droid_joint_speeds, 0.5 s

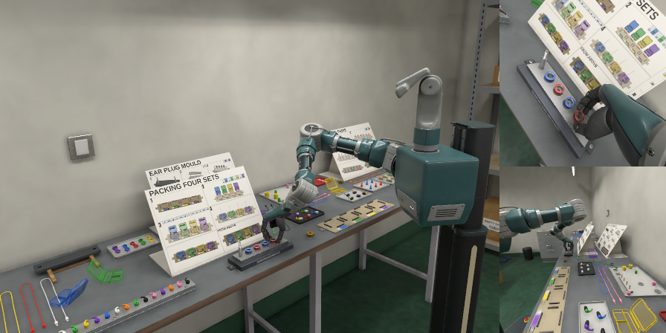R joints 104 36 -118 117 53 -82 119, 532 -111 47, 5 0 -100, 86 -51 4, 22, tips 15 27 125, 23 65 126, 6 63 126, -10 43 56, -22 42 51. Torso joints 605. Base. Camera 640 1098 668, -3 -96 -27, -100 4 -5

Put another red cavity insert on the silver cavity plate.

[0.00, 0.00, 0.00, 0.00, 0.00, 0.00, 0.00, 0.62, 0.000, -0.010, 0.000, 0.000, 0.014, 0.000, 0.000, 0.017, 0.000, 0.000, -0.002, 0.020, 0.001, -0.005, 0.013, 0.000, 0.000, 0.000, 0.000]
